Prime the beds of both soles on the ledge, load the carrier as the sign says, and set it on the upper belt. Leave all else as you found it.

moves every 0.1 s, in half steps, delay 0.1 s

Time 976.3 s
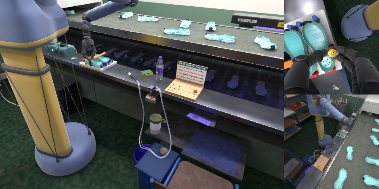C534 R382677676500600500418500443027t500475677i515523677m485525678e480549664

R498498499500552500500
R499498497500562500500
R497498496500564500500e507510488
R497498496500548500500m500501500
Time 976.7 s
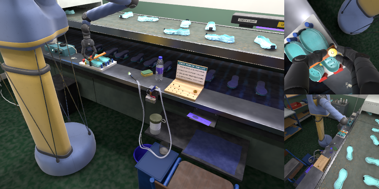C534 R382677676500600500404500474028t500474677i515524678m485524678e481552662

R496500498500522500500
R498502499
R498506499
R498506499501500498500
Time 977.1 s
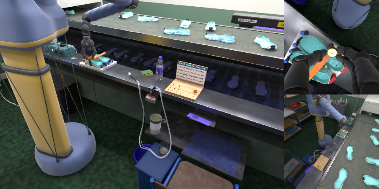C534 R382677676500600500400500495028t500474677i515524678m485525678e481553661

hold
R496500498
hold
hold
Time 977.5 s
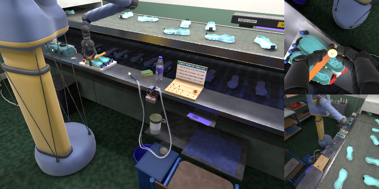C534 R382678676500600500400500495028t500474677i515524678m485525678e480554661

Rt500501500i500498500m500499500
Rt500506500i500494500m500495500
hold
Rt500506500i500494500m500495500
Rt500501500i500499500m500495500
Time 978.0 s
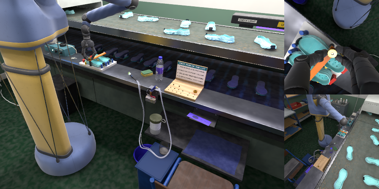C534 R382678676500600501400500495020t500478677i515521679m485521678e480554661

Ri500500499m500495500
Rt500503499i500497499m500499500
Rt500515494i500487495m500491496
R498498499t500524490i500481493m500485493
R498498499498504499500t500524489i500481493m500484493
R498496499497510501500t500523490
R499496497499518502500t500525488i500479492m500482492
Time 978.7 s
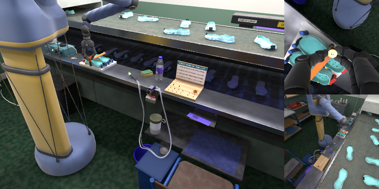C534 R382679676501600500400501496015t500480676i515518678m485517678e480554662

R499496497500524500500t500528486i500477490m500480491
R499496497500528500500t500530484i500475489m500477490
R498496499500530500500
R498496499500526500500
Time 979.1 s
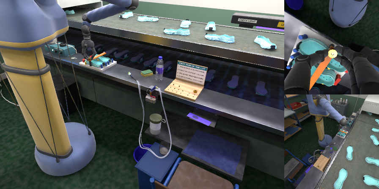C534 R382679675500600499401500511015t500481676i515518678m485518678e481555660

R498496499501518498500t500530485
R498498499500496500500
Rm500475489
hold
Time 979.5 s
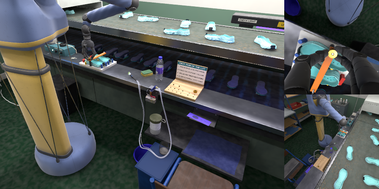C534 R382679675499600499402500518014t500481676i515518678m485518678e481555659

hold
hold
R493498492
R488498484
R482498474
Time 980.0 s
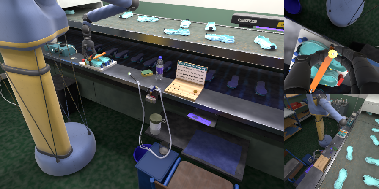C534 R382679675499600499401499517014t500481676i515518678m485518678e482555659

R479498468
R480498469
R484498475
hold
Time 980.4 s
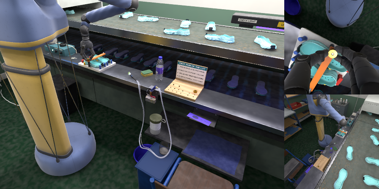C534 R379679671499600499402499517014t500481676i515517678m485518678e480557660

hold
hold
hold
hold
